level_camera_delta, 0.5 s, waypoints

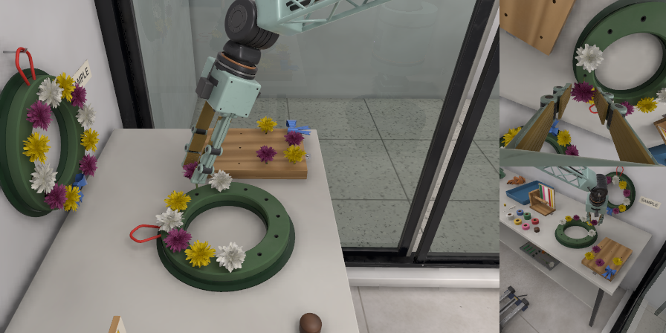R -128 564 744, -39 90 -19, 43 0 -90, 53. Base. Camera 655, 0 61 80, 100 1 0

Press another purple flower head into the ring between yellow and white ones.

R498517496500501499499 B500500500
